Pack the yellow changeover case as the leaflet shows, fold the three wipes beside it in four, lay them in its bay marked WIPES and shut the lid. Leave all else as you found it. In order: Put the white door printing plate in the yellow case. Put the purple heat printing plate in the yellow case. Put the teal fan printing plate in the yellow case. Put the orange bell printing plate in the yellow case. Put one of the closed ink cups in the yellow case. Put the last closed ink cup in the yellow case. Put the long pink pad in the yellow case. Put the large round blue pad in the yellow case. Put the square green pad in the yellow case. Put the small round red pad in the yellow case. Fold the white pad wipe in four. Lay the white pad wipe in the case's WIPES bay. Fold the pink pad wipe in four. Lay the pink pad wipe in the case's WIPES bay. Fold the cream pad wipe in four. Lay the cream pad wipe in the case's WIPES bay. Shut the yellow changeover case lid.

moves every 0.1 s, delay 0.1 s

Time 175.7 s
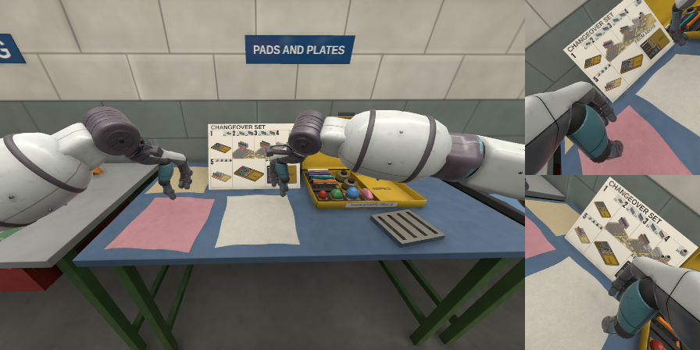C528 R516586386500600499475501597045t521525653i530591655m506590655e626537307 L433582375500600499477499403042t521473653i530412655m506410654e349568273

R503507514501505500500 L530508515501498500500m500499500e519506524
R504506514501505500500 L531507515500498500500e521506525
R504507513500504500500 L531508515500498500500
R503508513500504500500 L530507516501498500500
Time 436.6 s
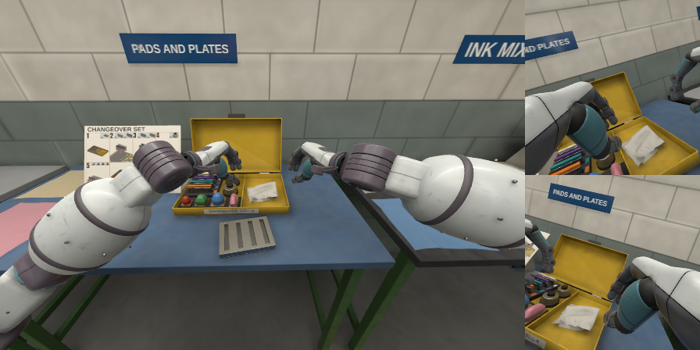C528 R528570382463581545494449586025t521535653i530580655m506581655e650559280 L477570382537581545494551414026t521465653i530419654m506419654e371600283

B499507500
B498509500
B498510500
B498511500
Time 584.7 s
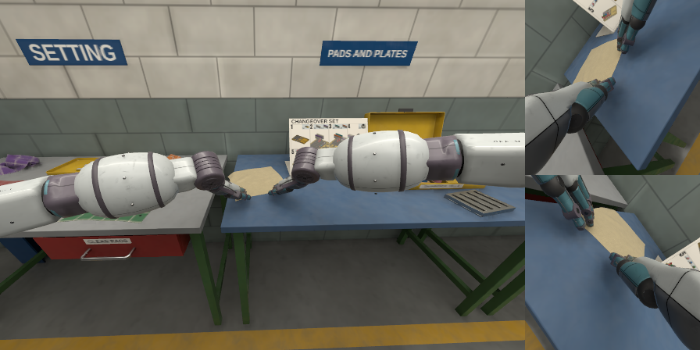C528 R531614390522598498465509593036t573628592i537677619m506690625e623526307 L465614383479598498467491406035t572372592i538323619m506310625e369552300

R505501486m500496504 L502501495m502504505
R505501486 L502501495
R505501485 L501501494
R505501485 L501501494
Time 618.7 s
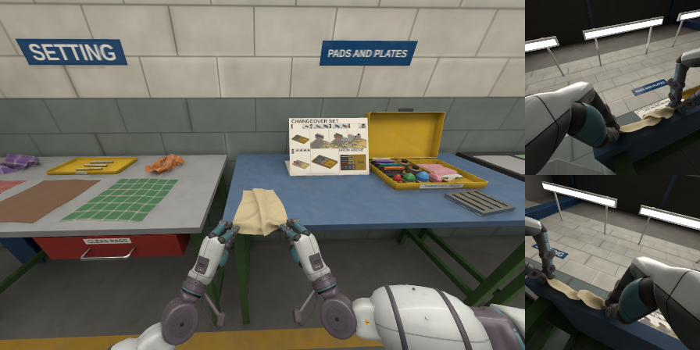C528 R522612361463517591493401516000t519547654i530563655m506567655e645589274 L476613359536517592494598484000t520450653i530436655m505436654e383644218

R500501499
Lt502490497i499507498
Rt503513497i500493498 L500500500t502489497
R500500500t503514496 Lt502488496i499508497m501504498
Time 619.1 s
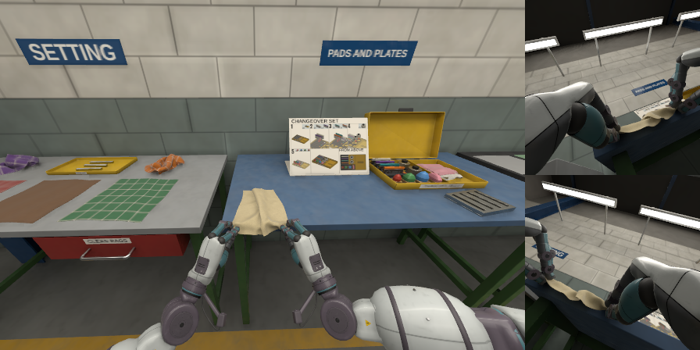C528 R522612360463517591493402516000t519546654i530562655m506567655e645589274 L476613359536517592494598484000t520451654i530438655m505436655e383644218

Rt503515496i499492497m500495498 Lt502487496
R500499499 L500500500i499510496
Rt503515495i499489496 L500500499t503486496i499511496
Rt503516495 Lt503485495m500505498
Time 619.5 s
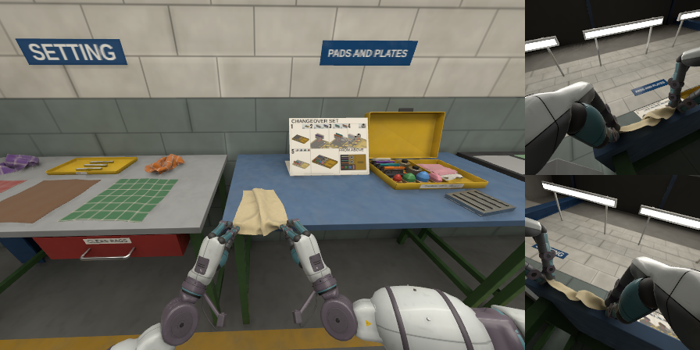C528 R522612360463517591493402516000t519548654i530564655m506566655e646589273 L476613359536518592494598484000t520450653i530437655m506436654e383644217

R500500499i499488496m500496498 L500499500
R500499499 L500499500
hold
hold
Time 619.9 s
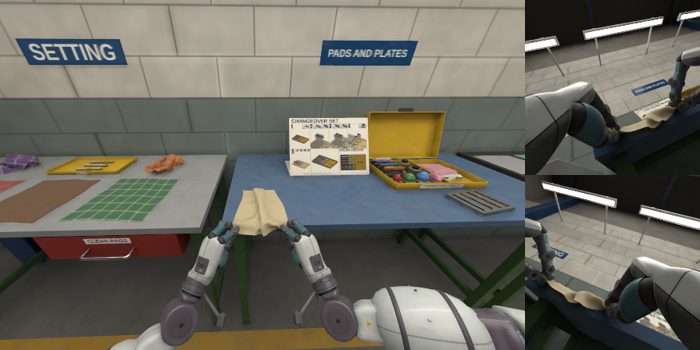C528 R522611360463517591493402516000t519548654i530563655m505565655e646589273 L476613358536518592494598484000t520450654i530437655m505436655e383644217

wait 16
R501499499 L500499500
R501498499499500500500 L499497500
R501495500498500500500 L499495500498500500500
R501492500497500500500 L499493500497500500500
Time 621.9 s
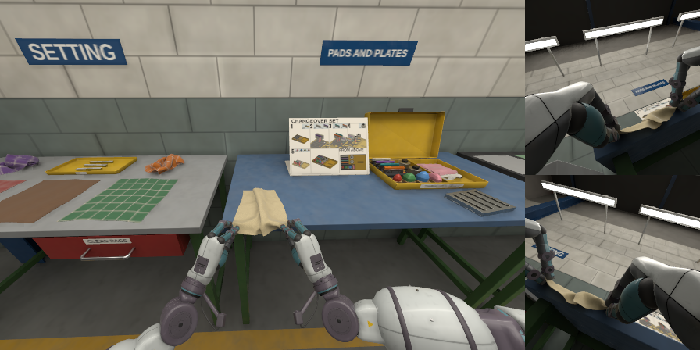C528 R522611359463518591493402517000t519548654i530563655m505564654e646589273 L476612358536518591494598483000t520450654i530437655m505436655e383644217

R502490499497500500500 L499491500496500500500
R503490499496500500500e506489499 L498490500496500500500
R502488500496500500500 L497488500496499500500t503484495i499512496e520512491
R502487500495500500500 L497487501496499500500t503481493i499514494m501506497e508504499
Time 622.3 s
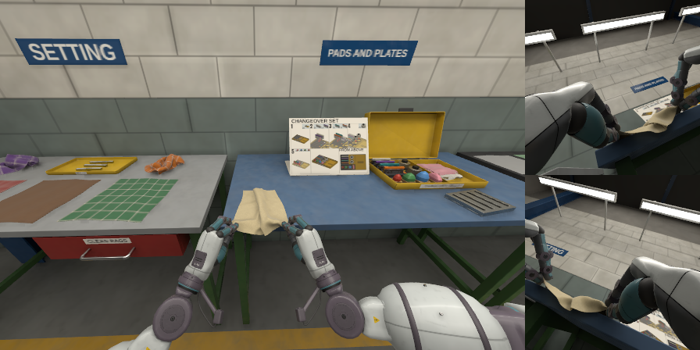C528 R523607359463523590493403522000t519548654i530563655m505564654e648586272 L475608358536523590494597478000t520450654i530437655m505436655e390648213

R502486500495500500500 L498484501496500499500t503485495i499511496m501504498e483489513
R502487501494500500500 L499485502495501499500e460475526
R502485503493500500500 L498484504493500500500t502484495i498512496m500505498e450465535
R502482506492500500500 L498483506491500501500t503481493i498513494m500506497e452460539
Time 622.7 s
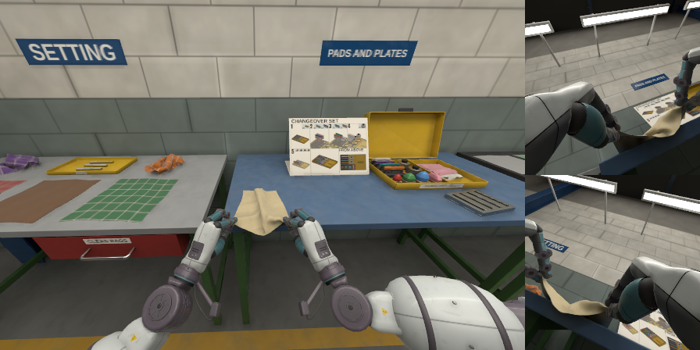C528 R524601360463532587493405531000t519548654i530563655m505564654e651579271 L474602359536531588494595469000t520450654i531437655m506436655e379641222

R502478509491500500500t504517494i500488495m501496498 L499479508490500500500t503479492i498515494m500507497e456455543
R502476510489500500500 L499477510489500500500t504476491i498517493m501507496e461453545
R502475511488500500500t504520493i499486494m501495497 L498476511488500500500t504474490i498519492m501508496
R502475511488500500500t504522492i498483493m500494497 L498476511487500500500t505471488i499521491m501509495
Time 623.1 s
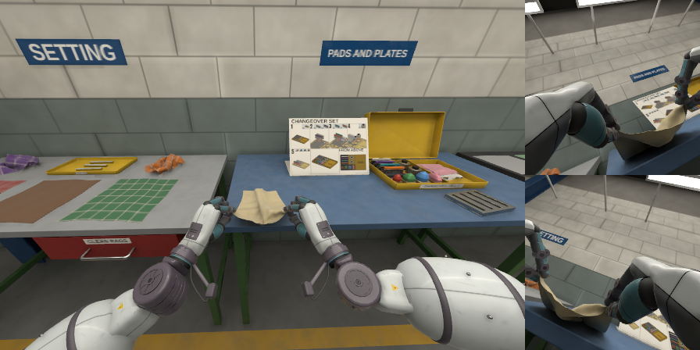C528 R524592364463544581493411545000t520549653i531565655m506564654e654571272 L474593363536544582495589455000t519449653i528437655m505437654e363623240

R502474511488500500500t504524491i498481493 L498475511487500500500
R502474512487500499500t505526490i498479492m500493497 L498474512487501501500
R502474512487500499500t505529488i496478491m501492496e502470506 L499475512488501501500
R502475512488500500500m501493496e502469506 L498475512488500500500
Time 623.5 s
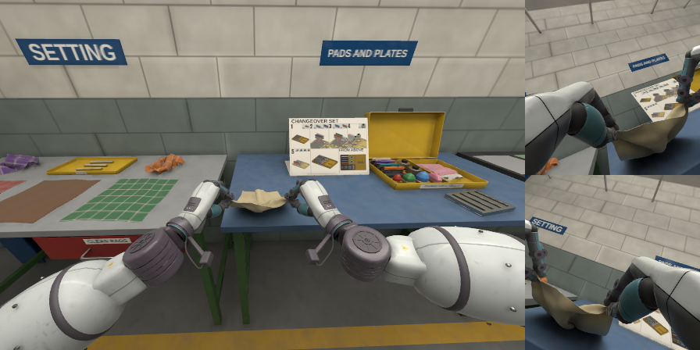C528 R525582369463559572493421561000t517550653i528564655m505563654e655560274 L473583368536558573494580440000t519449653i527436655m505437654e357606255

R502475512488500500500t507529488 L499476511488500500500
R502475512488500500500 L499475511487500500500
R502474512488500500500 L498475512487500500500e498466528
R502475512488500500500 L498475513488500500500e500467527
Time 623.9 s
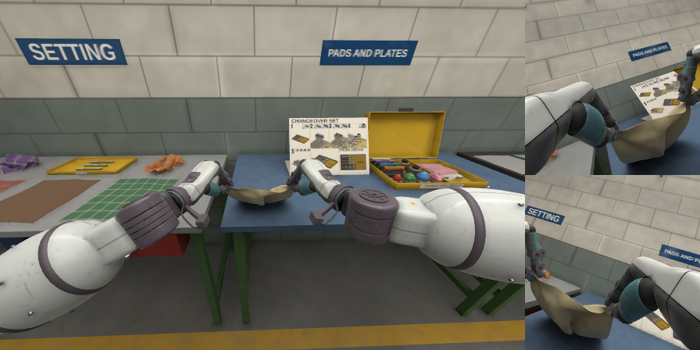C528 R526572373463570561493433574000t518550653i530563655m506563654e654548276 L473574373537570561494567426000t519449653i527436655m505437654e355593267

R501475512488500500500 L498476513488501500500
R501477512488501500500 L499477512488501500500
R501477511489501500500 L499477512489501501500
R502477511489501500500e493472507 L500478512489501501500
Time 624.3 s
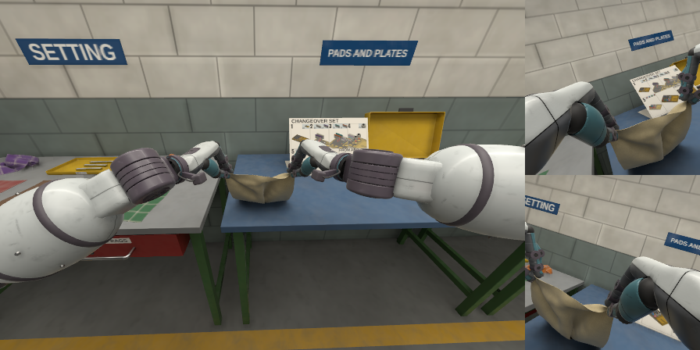C528 R526564377463578550493445583000t518550653i530563655m506563654e653540279 L472566377537578550494556417000t519449653i527436655m505437654e356584275

R501478511489501500500 L500478512489501501500
R501478510489500500500 L500479512489501501500
R501479510490500500500t506526490i499481492 L500479512490501501500
R501479511490501500500t506527489i498480491 L500479512490501501500
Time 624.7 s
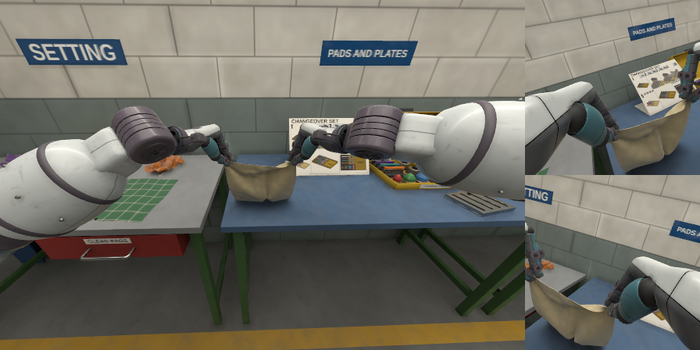C528 R527555381463585536494458591000t518550653i530563655m506563654e650530281 L472557381537586536491542409000t519449653i527436655m505437654e360576285

R501479511489501500500t507526490i500481492m501494497e490479508 L500479513489501501500
R501478511489501500500t507520494i502485495m501495498e489478508 L500479513489502501500t505474490i501520492m502507497
R501479511490501500500t506520493e489481508 L500479512490502501500t505472488i501522491m502508496
R500481510491501501500t505519493i497496498m500493497e488485509 L500481511491501501500t504478491i499517493m501506497
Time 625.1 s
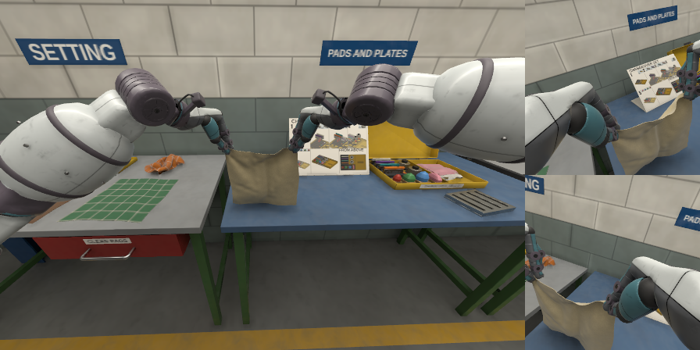C528 R527546386463590521495475597000t517554652i530554652m506566655e645519286 L472547386537591519488525404000t522449654i533439655m506437654e367565296

R500483509492501500500t505512496i499497499m500494498e490488508 L500484510492500501500t502477491m500507497
R501485507493501500500t506510497i500497499m501495498e491490507 L500486508493501501500t502483494i498512495m500504498
R500490505495500500500e493492505 L500490506495501500500t503486495i501511496m501503498
R500495503497500500500m501494497 L500494503497500500500
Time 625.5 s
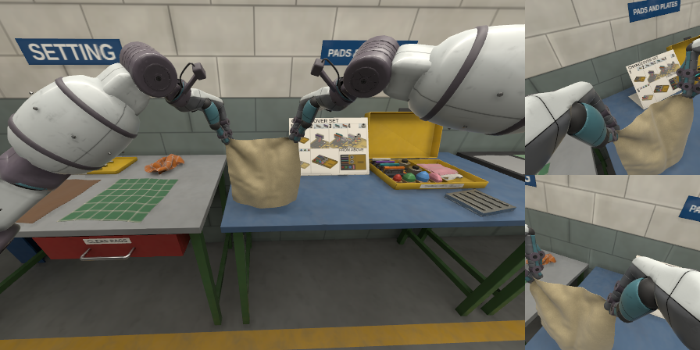C528 R527540388462592513496485599000t516554652i530555652m506566656e641515288 L472542389536593510487516402000t519450653i529438655m505437654e371561300

hold
L500499500m500504498
hold
hold
